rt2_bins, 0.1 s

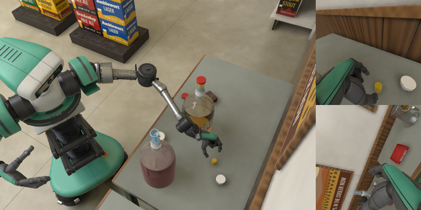R 493 -136 423, 12 98 17, 94 -6 -34, 96, tips 15 -12 123, 21 106 124, 4 106 125, -13 107 122, -28 104 102. L 700 530 68, 49 -10 -87, -21 -98 0, 34, tips 15 -13 124, 15 -80 125, 6 -44 74, -10 -40 66, -21 -39 59. Base. Camera 1092 7 1252, -53 32 -79, 57 82 -5

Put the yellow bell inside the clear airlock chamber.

0 128 128 128 128 128 128 0 128 128 128 128 128 128 128 128 128 128 128 128 128 128 128 134 126 123 128 128 128 175 128 124 128 128 132 128 128 128 128 128 128 128 128 128 128 128 128 128
